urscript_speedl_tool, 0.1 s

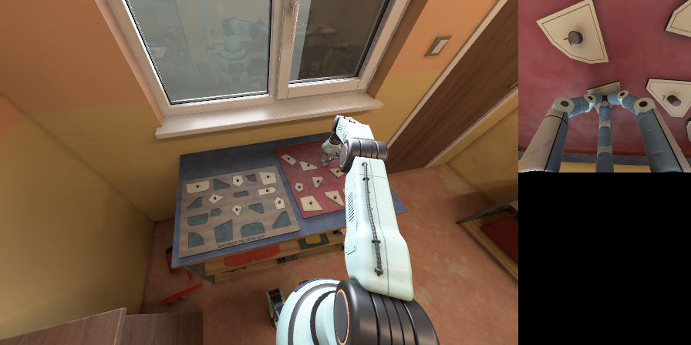R 379 729 669, 1 100 5, -97 -1 25, 11, tips 0 -13 146, 12 7 146, -11 7 146. Base. Head -13 52. Camera 754, 0 78 62, 100 0 0

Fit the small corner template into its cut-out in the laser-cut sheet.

speedl(in_tool([0.000, 0.000, 0.000, 0.00, 0.00, 0.00]), a=5)
rq_move(255)
set_thumb([0.000, -0.013, -0.008])
set_index([0.000, 0.000, 0.000])
set_middle([0.000, 0.000, 0.000])
set_base([0.000, 0.000, 0.00])
set_head([0.00, 0.00])
